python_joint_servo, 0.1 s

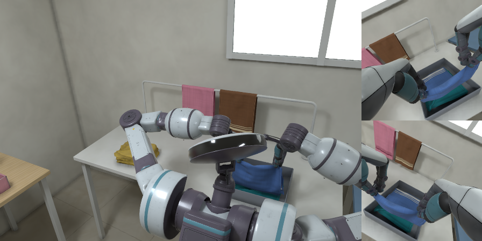R joints 120 53 -53 139 75 -99 78, 564 -114 1062, 1 16 -99, 100 6 2, 0, tips 21 50 153, 30 64 155, 6 63 154. L joints 142 50 -82 138 75 -86 90, 564 60 1044, 1 -16 -99, -100 4 -2, 0, tips 22 -46 154, 30 -64 155, 6 -63 155. Torso joints 292. Base. Camera -553 -242 1816, 78 43 -44, 46 -88 -4
right.servo_j([2.089, 0.924, -0.931, 2.418, 1.302, -1.724, 1.360])
right.gripper.move(0.000)
right.move_thumb(0.021, 0.050, 0.153)
right.move_index(0.030, 0.064, 0.155)
right.move_middle(0.006, 0.063, 0.154)
left.servo_j([2.485, 0.879, -1.424, 2.415, 1.316, -1.502, 1.574])
left.gripper.move(0.000)
left.move_thumb(0.022, -0.046, 0.154)
left.move_index(0.030, -0.064, 0.155)
left.move_middle(0.006, -0.063, 0.155)
torso.move(0.292)
base.move(0.000, 0.000, 0.000)

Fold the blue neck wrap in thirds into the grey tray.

right.servo_j([2.082, 0.927, -0.933, 2.433, 1.298, -1.724, 1.371])
right.move_thumb(0.023, 0.063, 0.149)
right.move_index(0.029, 0.053, 0.151)
right.move_middle(0.006, 0.060, 0.152)
left.servo_j([2.479, 0.881, -1.425, 2.427, 1.319, -1.506, 1.583])
left.move_thumb(0.023, -0.063, 0.148)
left.move_index(0.029, -0.051, 0.150)
left.move_middle(0.007, -0.059, 0.152)
